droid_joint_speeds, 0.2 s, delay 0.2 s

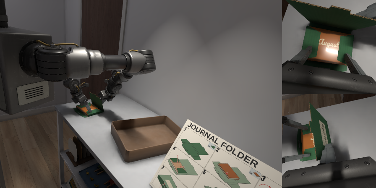R joints 95 34 -125 104 -23 0 -95, 546 -124 71, 18 54 -82, 95 -32 0, 0. L joints 83 -3 -109 103 -70 -39 -7, 474 -46 32, 44 -17 -88, -36 -93 0, 101. Torso joints 734. Base. Camera -329 -741 561, 87 34 -35, 41 -90 14

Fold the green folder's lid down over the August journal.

[-0.20, 0.02, 0.16, -0.12, -0.07, -0.01, -0.14, 1.00, 0.01, 0.00, 0.01, 0.02, -0.02, 0.01, 0.02, 0.08, -0.007, 0.000, 0.000, 0.00]
